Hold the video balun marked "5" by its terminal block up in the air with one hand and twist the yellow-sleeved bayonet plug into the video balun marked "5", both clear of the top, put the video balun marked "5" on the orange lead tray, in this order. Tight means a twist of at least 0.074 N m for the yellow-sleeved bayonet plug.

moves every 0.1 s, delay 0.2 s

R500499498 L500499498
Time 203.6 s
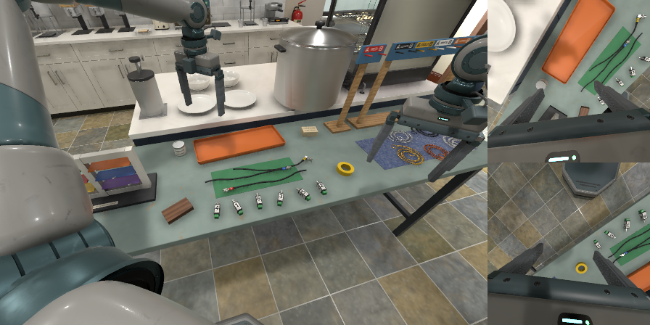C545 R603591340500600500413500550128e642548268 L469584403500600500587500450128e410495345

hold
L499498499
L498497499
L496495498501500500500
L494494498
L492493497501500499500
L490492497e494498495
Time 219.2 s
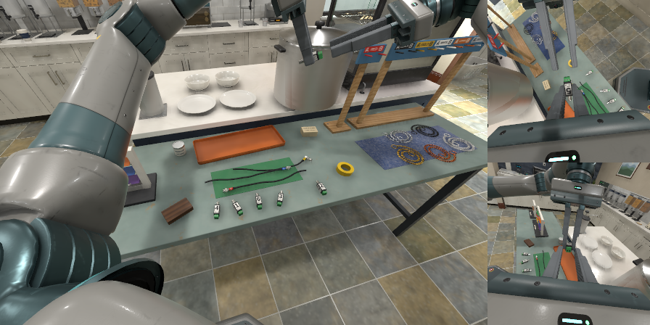C545 R557535390413544524520487597031e612535294 L547543393546589502479513403017e445522366

L501499498
R501499497
hold
L501499498
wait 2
R495502499501500500497
R491506500501500500496
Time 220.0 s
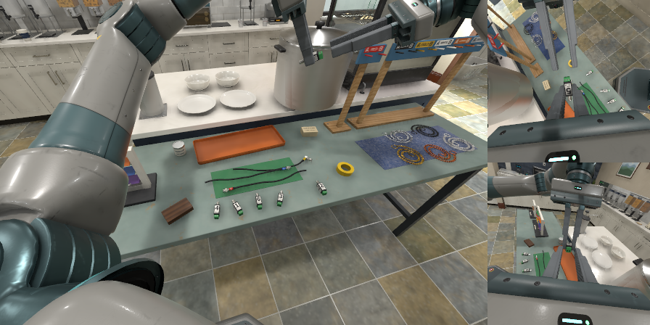C545 R557534390413544524520487597031e612535294 L547543393546589502479513403017e445522367

R488508501
R488508501
R489505501
R491503500
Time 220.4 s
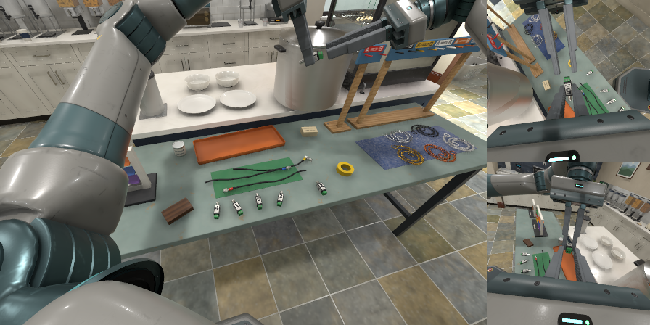C545 R555536391413544524520487597027e612537294 L547543393546589502479513403017e445522367

R495501499
R498501499
R500500498500501500500
R500499498500501500473
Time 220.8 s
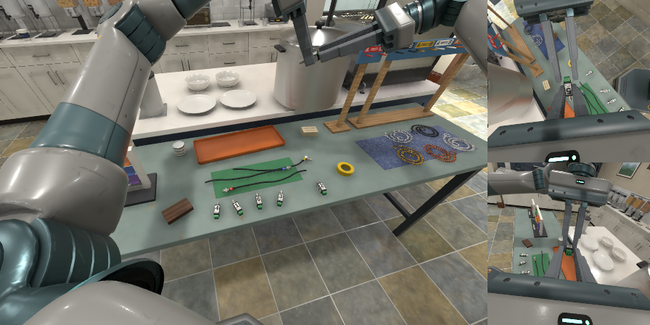C545 R551538392413544524520487597027e611538295 L547543393546589502479513403017e445522367

hold
hold
hold
hold
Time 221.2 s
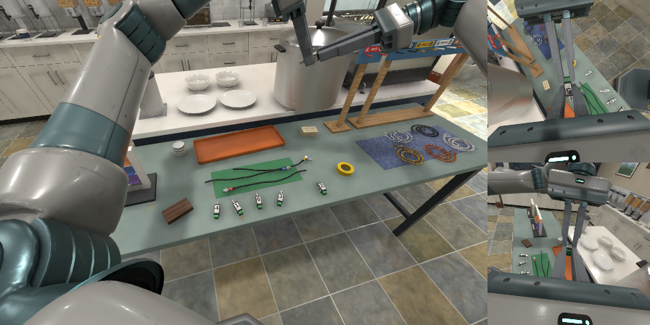C545 R551538392414544525521487597013e611539295 L547543393546589502479513403017e445522367

hold
L501499498500500500518
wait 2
L500499498
L493500500
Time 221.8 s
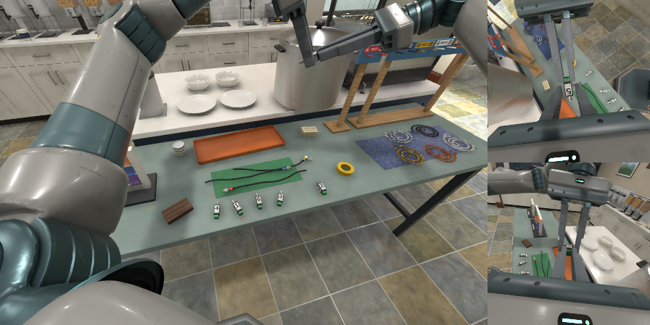C545 R551538392414544525521487597013e611538295 L547543393546589502479513403035e445522367

L481502503
L471514508500502502500
L468532512502505505500
R503499495496502501500 L480549513503510509500
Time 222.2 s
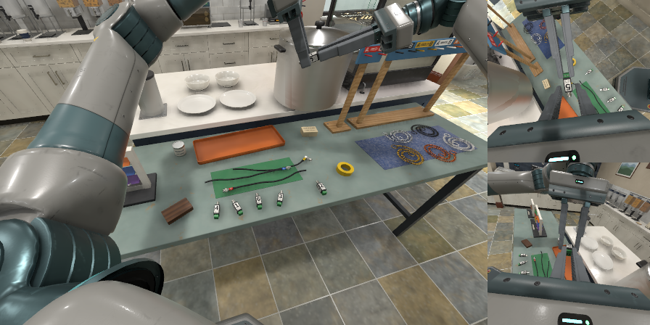C545 R551538392414544525521487597013e611539295 L542545395545589502479513403035e441524367

R512497490489505503500 L500560510503513511500e516520506
R521495484480510506500 L519563507503514513500e534518506
R527493479472514508500 L530563503503514513500e546518506
R528492477466517510500 L534560502503513512500e550519504
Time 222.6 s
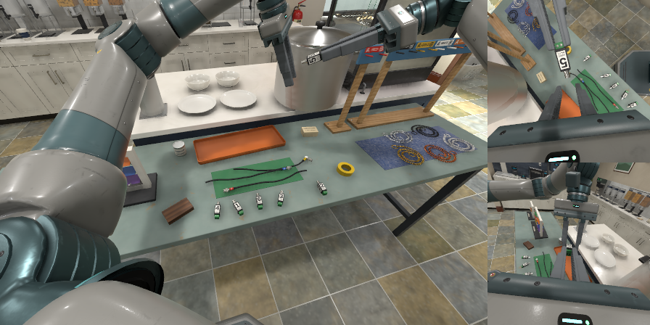C545 R554538390414544525525495597013e613538294 L539562399536593499466513407035e441530368

R525492478463518511500 L534560501502512511500e553521502
R523493479462519511500 L534560501502512510500e553522499
R522493481461519510500 L535560500502512509500
R523493481461519510500 L535560500501511508500
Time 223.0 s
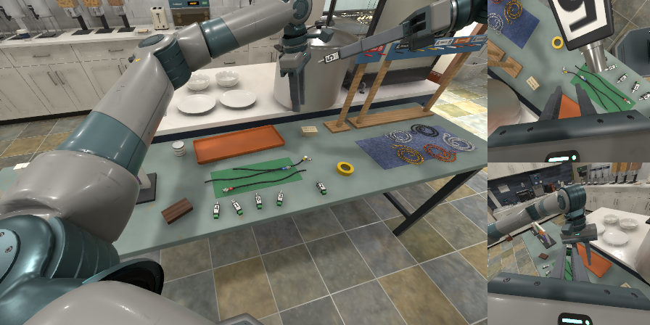C545 R562536384413544525542537583013e621537288 L550583400522598497450509414035e456536370

R522493481462519511500 L534560499501510508500
R522494481462519511500 L531561499501509507500
R522494481462519511500 L529563499501509506500
R522494482464517510500 L523561499501507505500e547529484
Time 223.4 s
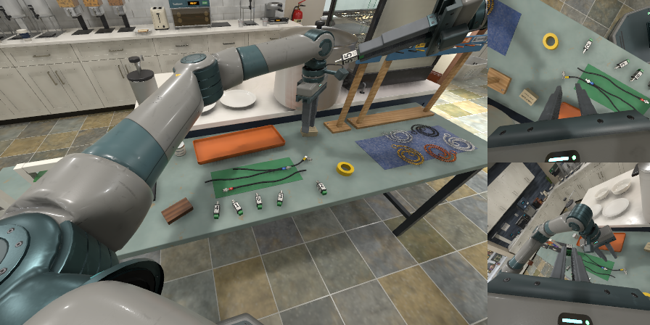C545 R571534377414544524550574544013e627535282 L562606401511599495438503422035e475545368

R519494483469515508500 L517554499
R516495485476512506500 L510543499
R513495487484508504500 L505532499
R509497491490505502500 L501521499
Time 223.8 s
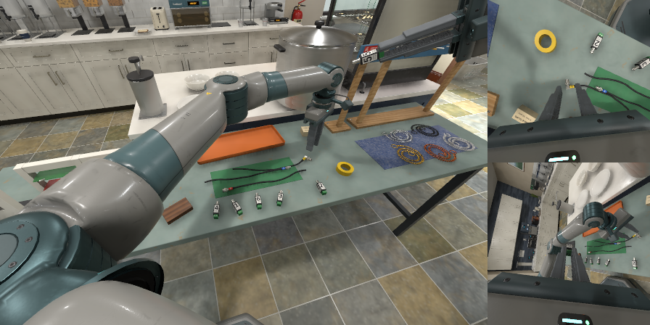C545 R578532372413544524545589499013e632532276 L570627401505600494432499427035e491555363

R505497495
hold
hold
hold
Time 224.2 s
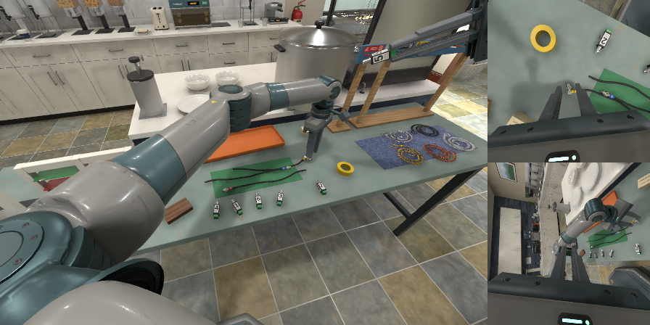C545 R582531369414544524542590485013e635531273 L571634401505600495432500427035e493560362

hold
hold
R498499499
R497499500 L497498500
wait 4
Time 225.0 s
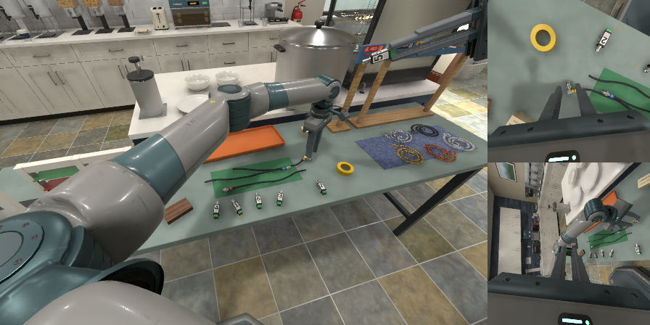C545 R581531369414544524542590485013e635531273 L571634401505600495432500427035e493560362

L500506498500500500496
L500513498500499500492
L500519498
L500518499
L500515498
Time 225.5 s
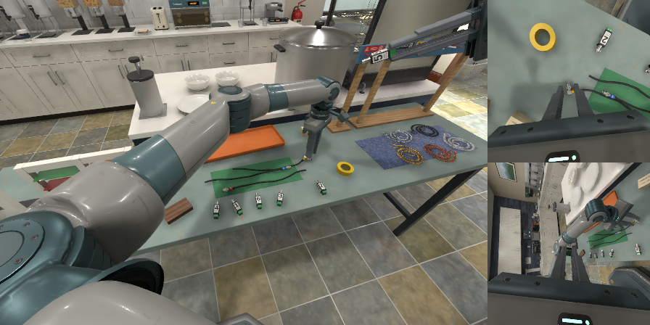C545 R581531369414544524542590485013e635531273 L571636401505600495432500427027e493561362

L500511498
L499506498
L499503498500500500497
hold
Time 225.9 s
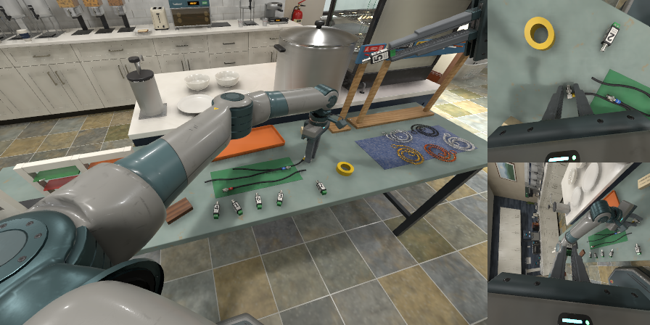C545 R581531369414544524542590485013e635531273 L571642401505600495433500426027e494565361

hold
hold
L499499499500500500476
hold
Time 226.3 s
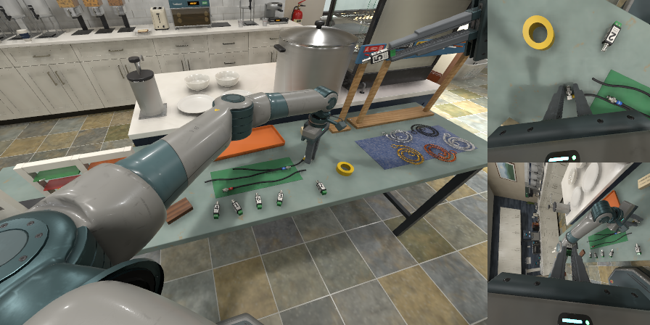C545 R581531369414544524542590485013e635531273 L571643401505600495433499426024e494565361

hold
hold
hold
hold
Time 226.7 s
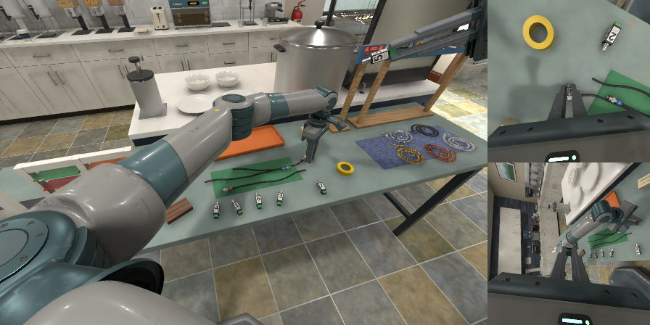C545 R581531369414544524542590485013e635531273 L571643401505600495433499426013e495565361

L498486498
L496472498
L491454498501499499500e486474509
Re497499503 L485443496500498498500
L478438495500496497500
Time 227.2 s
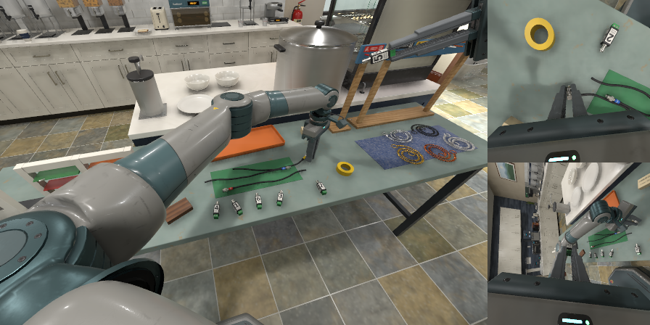C545 R581531369414544524542590485013e635531273 L571639401505600495433500426013e493564361

L474437494499494495500
R499500499 L470439494500492495500
L469440494499491494500
L469440493499491493500
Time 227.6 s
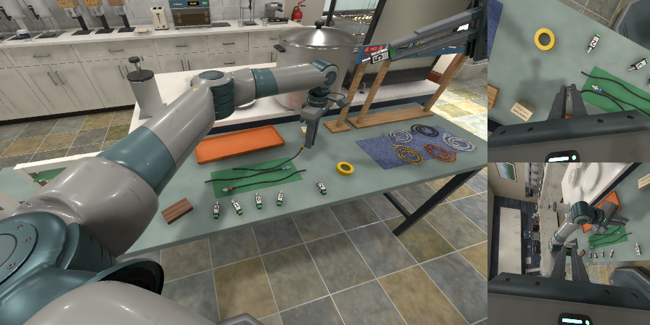C545 R581531369414544524542590485013e635530273 L565619400509600497436503423013e481552367

R498500499 L469440493499490492500e455478505
R492501503 L469440493499490492500e455477502
R484502509 L469439493499489492500e459475500
R473504517 L469440493498489492500
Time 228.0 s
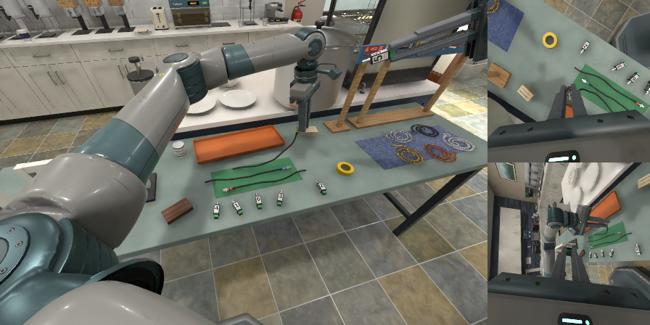C545 R582531369414544524542590485013e635530273 L554598398517598498445508417013e463544370

R466506523 L469439494498489491500
R462507526501501501500 L469440494498490491500
R461507527 L469440494498490492500
R461507527 L469440493498490492500e469480493
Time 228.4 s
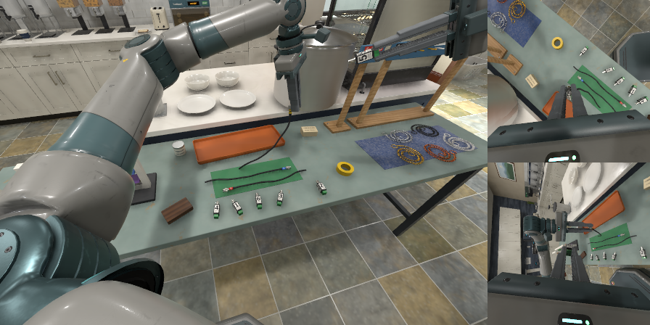C545 R574532375414545523542589485013e630530278 L543577396528596500458512410013e447535370

R462507526 L472442495498490492500e472480492
R466507522 L484453500497491492500
R471505518 L499467504497492493500
R480504514 L513480504498494495500
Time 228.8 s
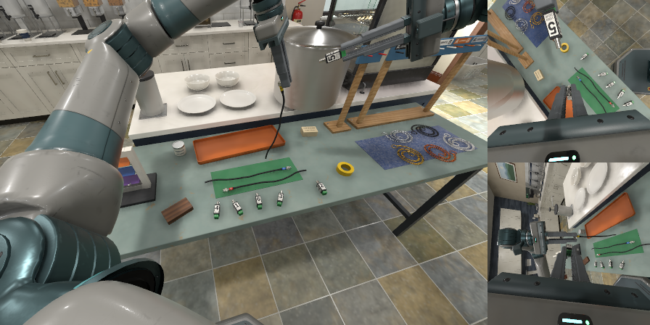C545 R560535385413544524541590486013e620531287 L533556394538593503472514405013e434529367

R487502510 L518489501
R493501504 L514494499
L507497498
hold
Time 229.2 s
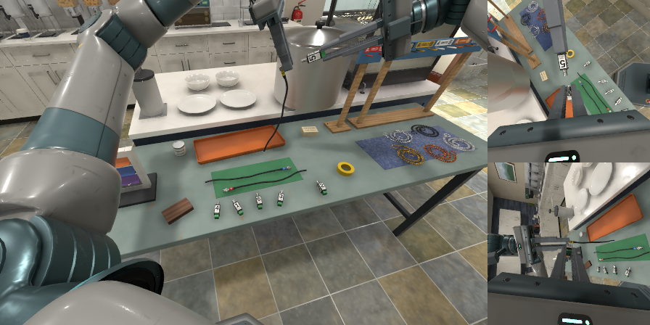C545 R552537391413544524541590485013e613532292 L535547396543590503480513403013e435526366

hold
hold
hold
hold
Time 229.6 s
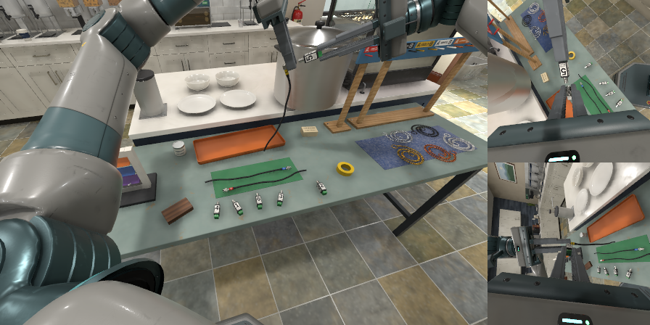C545 R551537392413544525541590486013e612532293 L536547396544590503480513403013e436525366

hold
R502498496 L502499497
hold
hold
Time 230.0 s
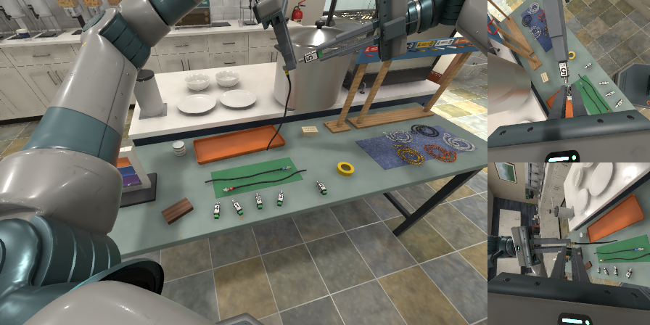C545 R551538392413544525541590486013e612532293 L536547396544590503480513403013e436526366

hold
L501498498
R500499498
hold
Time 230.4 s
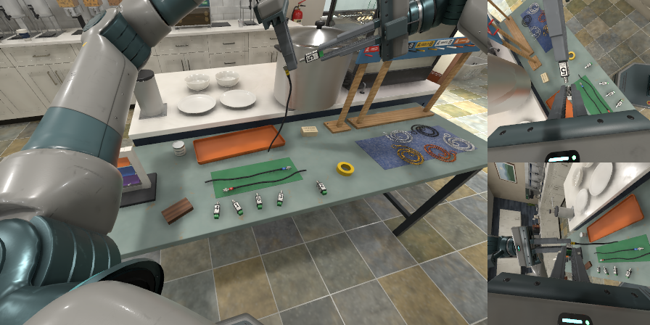C545 R551537392413544525541590486013e613532293 L537547395544590503480513403013e436526366

hold
hold
hold
hold
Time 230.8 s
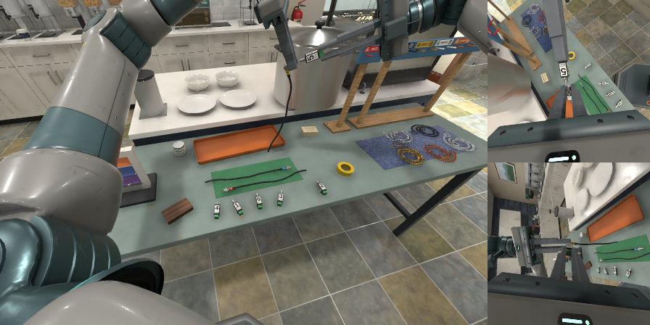C545 R551537392413544525541590486013e612532293 L537547395544590503480513403013e437525366

L504497499
L507495499
L508494498
L507495497
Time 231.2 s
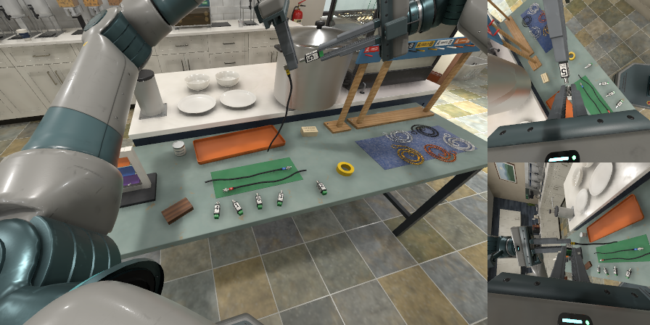C545 R551537392413544525541590486013e612532293 L537547395544590503480513403013e437525366

L505496497
L505496497
L504496497
L505496497
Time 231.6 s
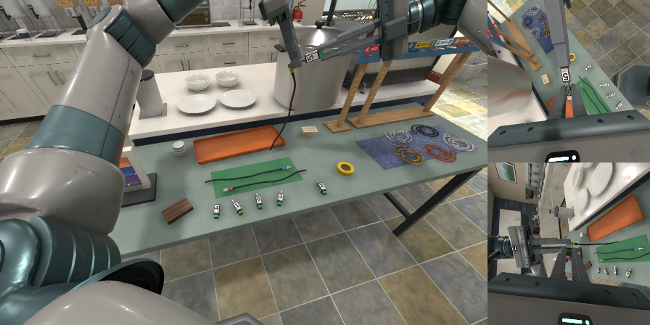C545 R551537392413544524541590486013e612532293 L539545395544590503480513403013e439524366

L505496497
L505496497
hold
hold
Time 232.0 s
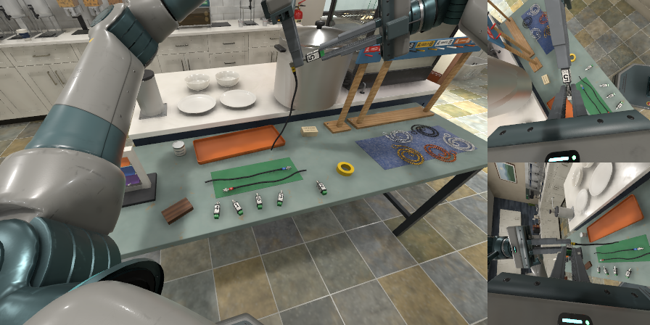C545 R552537392413543525541590486013e613531292 L541545395543590504480513403013e441523366

hold
R497501498513493497500
R497501498526487493500
R497501498535482490500
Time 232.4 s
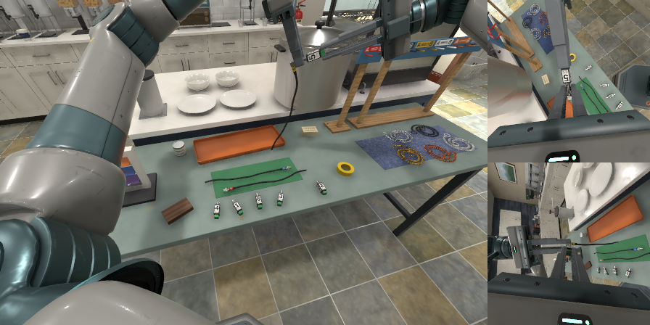C545 R552537392413543525541590486013e613531292 L541545395543590504480513403013e441523366

R497501498538481489500
R496501498538481489500
R496501497539481489500
R497501497539480489500
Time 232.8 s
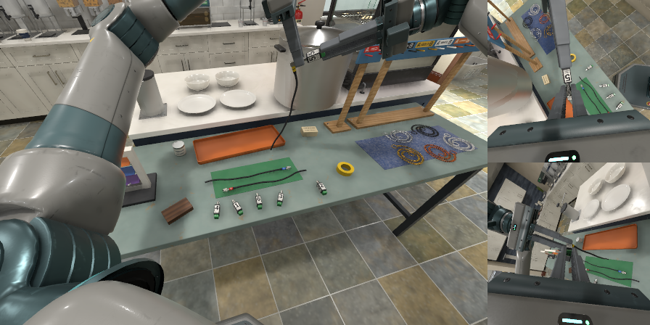C545 R552537392413543525549581532013e612533293 L541545395543590504480513403013e441523366

R497501498538480489500
R497501498538480489500
R497501498538481489500
R497501498538481489500
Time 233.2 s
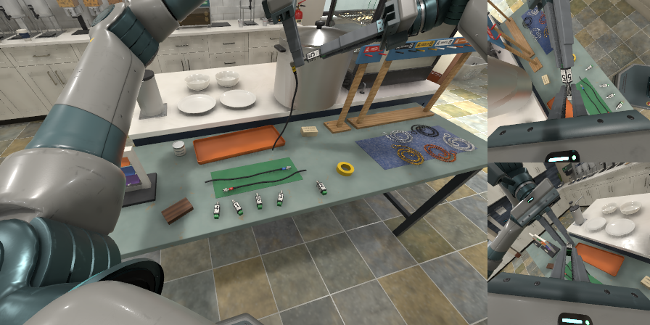C545 R552537392413543525546549574013e612535294 L541545395543590504480513403013e441523366

R497501498538481489500
R497501498539480489500
R497501498539480489500
R497501498539481489500
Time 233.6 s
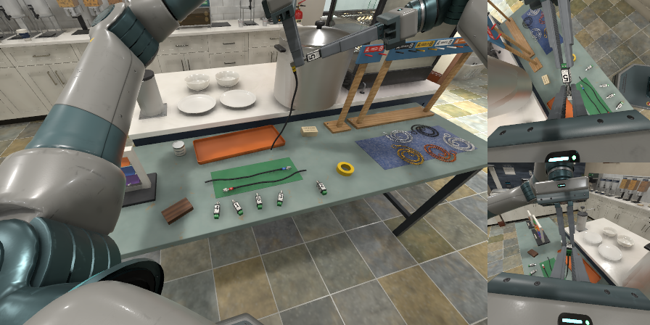C545 R552537392413543525526497597013e611538295 L541545395543590504480513403013e441523366

R497501498538481489500
R497501498538481489500
R499500498538481489500
R499500498538481489500
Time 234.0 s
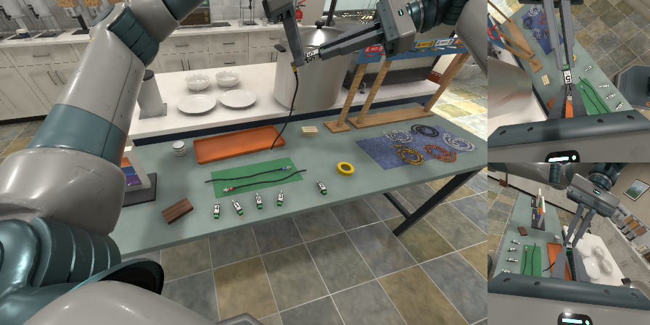C545 R552537392413543525504456590013e611539295 L541544395543590503480513403013e441523366

R500499497492504503500 L500499498500500500500
hold
hold
hold
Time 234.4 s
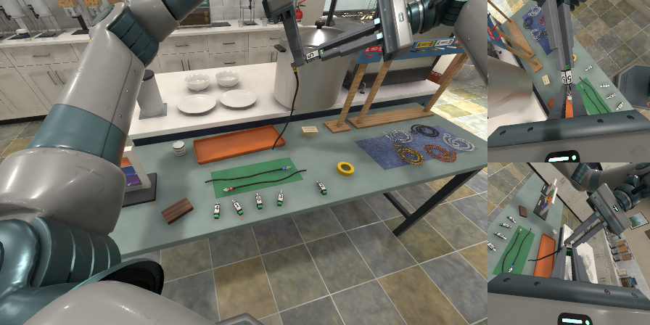C545 R552537392413543524491437577013e610540296 L541544395543590504480514403013e441523366

hold
R500498498498501500500 L501499499505497498500
R500498498496502501500 L501499499511495497500
R500498497495503502500 L500498499516492496500
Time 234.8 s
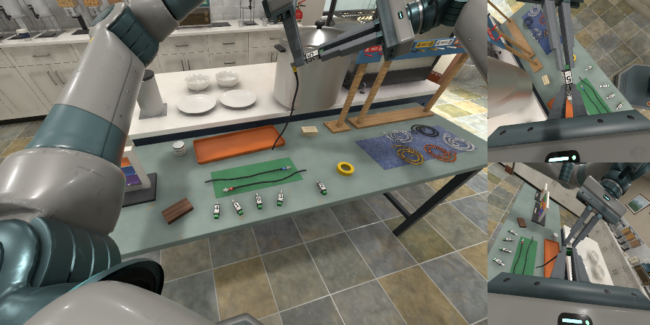C545 R552537392413543525498448585013e610540295 L541544395544590505481515403013e441523366

R499498497495503502500 L500498499519491495500
R500499497495503502500 L501499500520490495500
R501499498494503502500 L501499500520490494500
R500499498494503502500 L501499500520490494500
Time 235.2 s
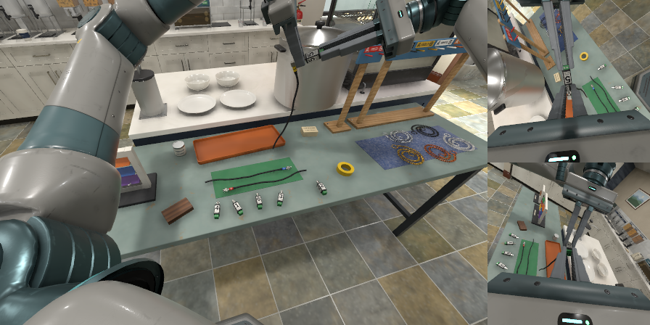C545 R552537392413543524501453588013e610540295 L541544395547584526491534406013e435524366

R500498498494503502500 L500498500520489495500
R500498497495503502500 L500498500521489495500
R501498497495503503500 L500498500521489495500
R501499497495503503500 L501498500521490494500
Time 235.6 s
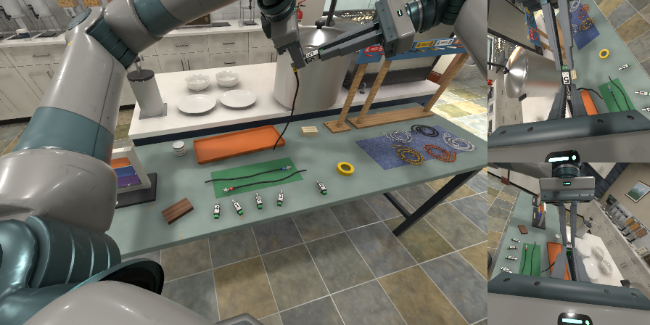C545 R552537392413544524505460591013e610539296 L541544396547571552506557418013e430525365

R501499497494503503500 L501498500520490495500e509504503
R501499497494503502500 L500498500520490495500
R500499497494503502500 L500498500520490495500
R500499497494503502500 L500498500521489494500
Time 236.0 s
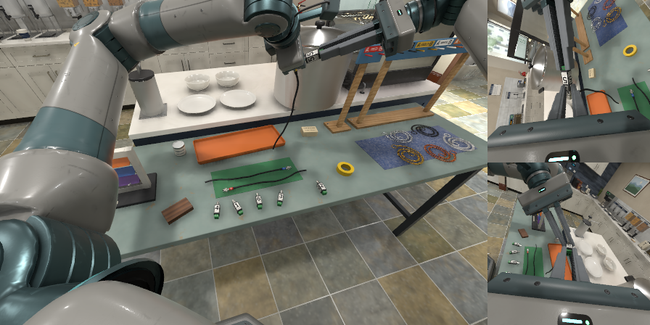C545 R552537392413543524510467594013e610539295 L541544396543551574520575437013e431526366

R501499497494503503500 L500498500521489494500
R501499497494503503500 L500497499519490495500
R501499497495503503500 L500498499516492496500
R501499498496502502500 L500498499510495497500
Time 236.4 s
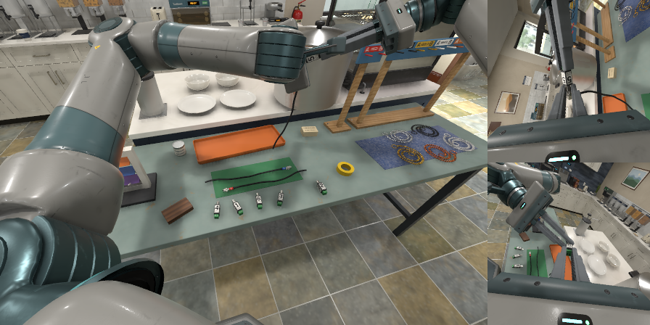C545 R552537392413544525514474595013e610538295 L541543397535527589533586461013e438529367

hold
hold
hold
L500498498
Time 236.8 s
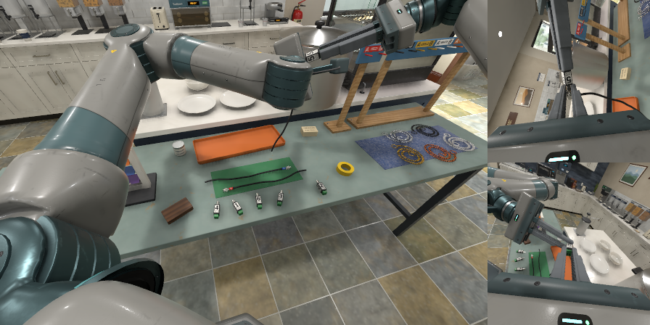C545 R552537392413543524516478596013e610538295 L541543397531516594537589473013e444531368

hold
hold
hold
L498499499
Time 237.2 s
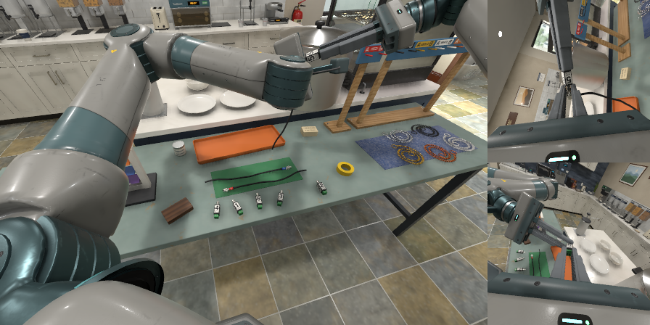C545 R552537392413543524516478596013e610538295 L541543397531516594537589473013e444531369

L497500499
hold
hold
R502498497 L498500499
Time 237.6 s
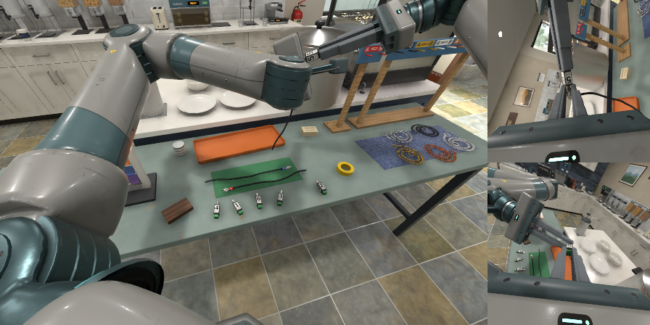C545 R551537392413543524516478596013e610539295 L541543397531516594537589473013e443531369

R502498497
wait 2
R502498497496502501500 L500499499
R502498497491505503500 L502498498
R502498497488506504500
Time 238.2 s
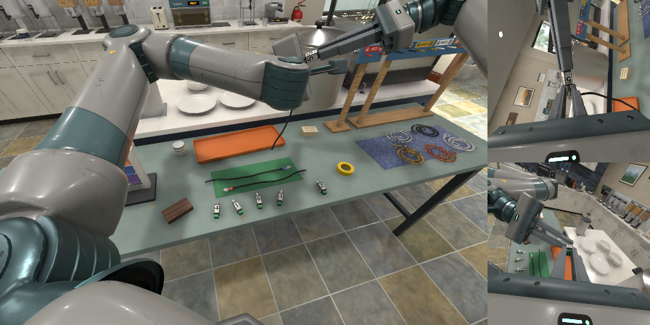C545 R551537392413543524517479596013e610539295 L541543397531516594537589473013e443532368

R502498497488506504500
R501498498490505503500
R499499498503499499500 L500499499500500500500
hold
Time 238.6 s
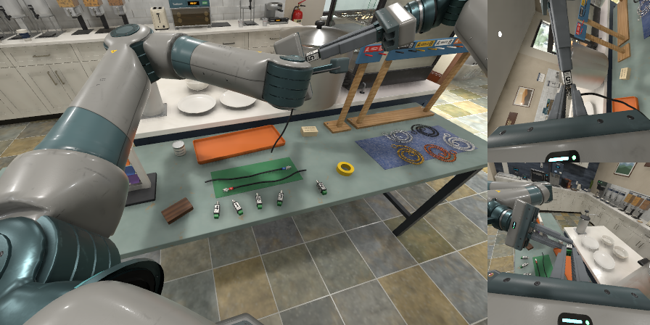C545 R552537392413543524523492597013e610538295 L541543397531516594537589472013e443531369

L500499498
R500499497
hold
hold
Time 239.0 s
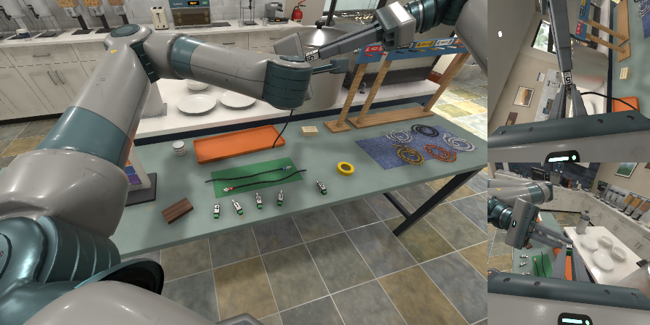C545 R552537392413543525522488597013e611538295 L541543397531516594537589472013e444531369

hold
hold
hold
hold
